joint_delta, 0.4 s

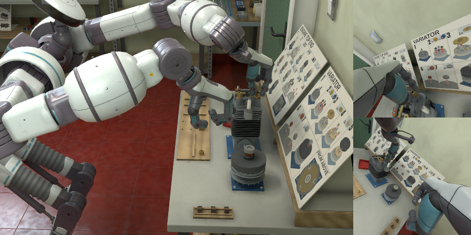R joints -5 104 61 98 103 -70 1, 718 -490 287, 0 0 -100, 94 34 0, 9, tips 24 37 133, 26 79 135, 9 54 93. L joints 145 -2 -95 64 69 -99 96, 880 -174 245, 5 3 -100, -82 -57 -5, 0, tips 12 -45 154, 34 -66 155, 9 -56 86. Torso joints 272. Base. Camera 686 -1513 896, -5 87 -49, 100 5 -1

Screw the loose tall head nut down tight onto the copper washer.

R500500500500500500500501t500500500i500500500m500500500 L499500500499499501500501t499504499i501493500m500500500 B500500500
